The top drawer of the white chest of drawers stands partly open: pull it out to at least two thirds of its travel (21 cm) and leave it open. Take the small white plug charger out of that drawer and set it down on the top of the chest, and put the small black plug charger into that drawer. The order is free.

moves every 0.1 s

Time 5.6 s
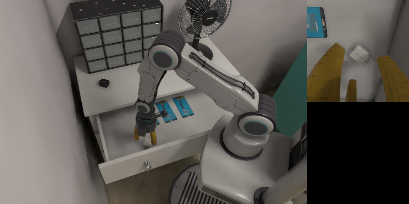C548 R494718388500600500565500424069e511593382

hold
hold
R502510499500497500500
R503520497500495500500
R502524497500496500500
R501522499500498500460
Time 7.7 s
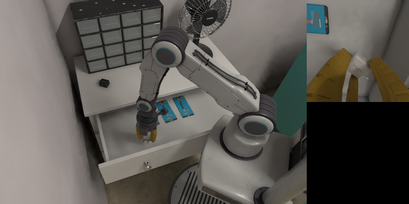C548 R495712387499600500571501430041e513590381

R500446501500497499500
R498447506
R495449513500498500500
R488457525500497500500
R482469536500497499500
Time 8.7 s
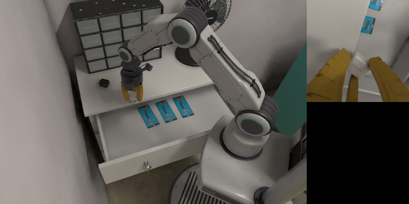C548 R479682421501600500579499439040e524581391

R476501549500497501500
R477503546
R480506541501499501500
R487512526
R494516511500499501531
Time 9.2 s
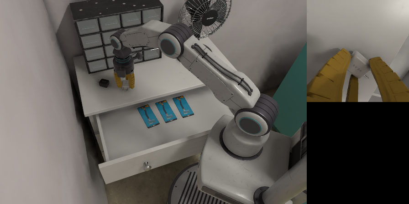C548 R470686440501600499580499441040e519600403

R498516502
R500512500
R501507500
hold
R500500500
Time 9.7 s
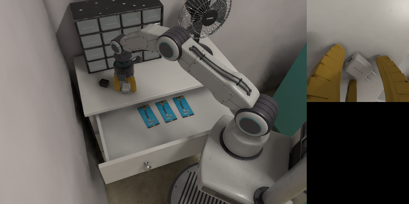C548 R469691441500600500581500441068e518603404

hold
hold
hold
R500487500502499503500
R499474501504498505500
R492466501505495507500
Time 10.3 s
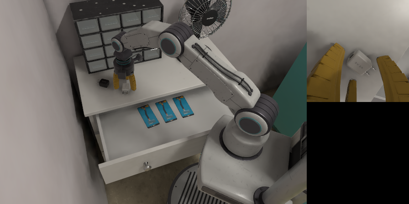C548 R469686441496600503582505443068e520598402

R482468503506493507500
R470479505506490508500
R463493506507487507500
R461502506507486506500
R463503506507487506500
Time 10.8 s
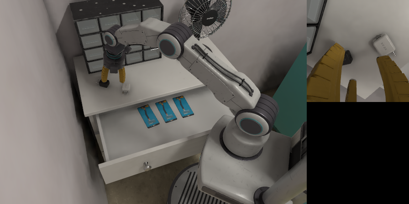C548 R455677443484598511589520459068e517599400

R472502504506490505500
R481501503504493504500
R491500501
hold
hold
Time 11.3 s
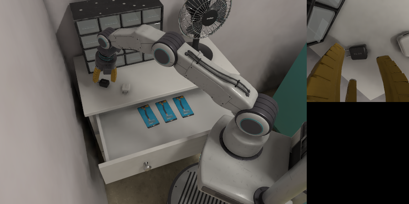C548 R444678445476596516592528473068e514606400

hold
hold
R501499501
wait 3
R499510504500502501500
R498519508500504502500
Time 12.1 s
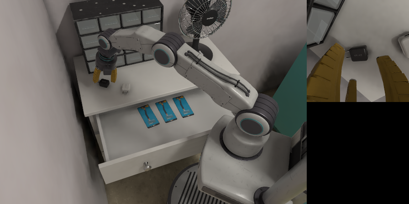C548 R444681446475596516591529471068e513606400

R497523509500504502500
R496520507500502501460
R496517504500501501460
R497513503500500500460
R499507502
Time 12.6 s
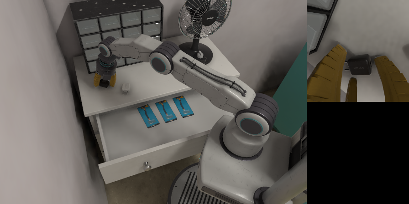C548 R442689449475595517590530468061e512616402

R500503500500500500460
R501499500500500501464
hold
R501499500500500500500
R500500500
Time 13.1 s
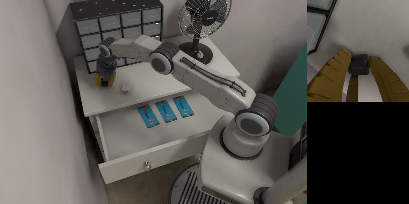C548 R442690449475595517590530468039e512616402

hold
hold
hold
R505488496500499500500
R511475491500498500500
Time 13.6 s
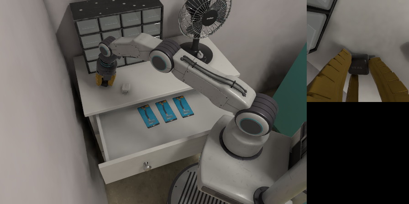C548 R443689448475595517590530469038e512614402

R517468483501497500500
R523472474500497500500
R527479467500497500500
R531487461499497499500
R532494457499496499500
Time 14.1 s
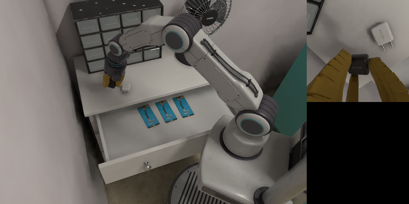C548 R454676433473595517592531474038e521586393

R533498454499496499500
R534500453499496499500
R533500453499496499500
R533500453499496499500
R532501453499496500500
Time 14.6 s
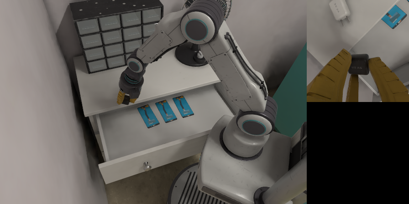C548 R473675406472595513593531482038e531570380

R531505453498496500500
R529511453498496499500
R521523460498496500500
R508539472499496500500
R496550485499496499500
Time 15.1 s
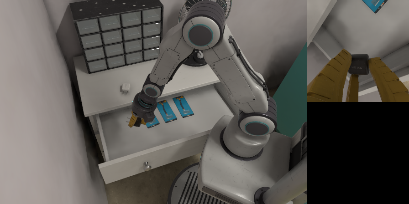C548 R483688387471595509595530488038e530568373

R489554496500497499500
R485553502501497500500
R484553505501497501500
R484551505501497501500
R485547505501497500500
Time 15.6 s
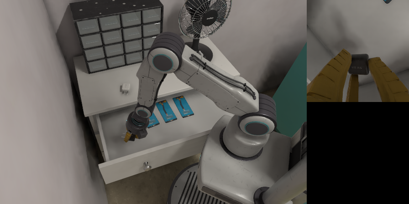C548 R475717388471595509595530494038e510592377

R488538505501497500500
R492528504
R494519503500500501537
R496514502
R497509502500500500500
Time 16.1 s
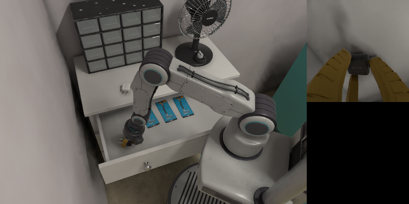C548 R471730389471595509595530496042e504606379

hold
hold
hold
hold
R501500500
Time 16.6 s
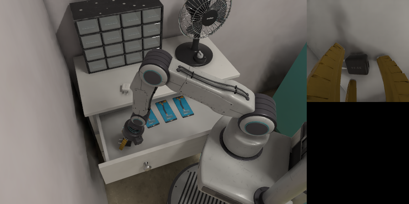C548 R471730389471595509595530496069e503607380

hold
hold
R504488499
R509474498
R512461497
R514455497
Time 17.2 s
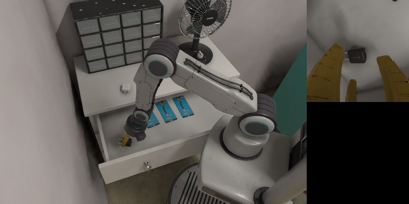C548 R475718388470595509595530496069e507598378

R515451496
R516450496
R516450496
R516451496
R515455497
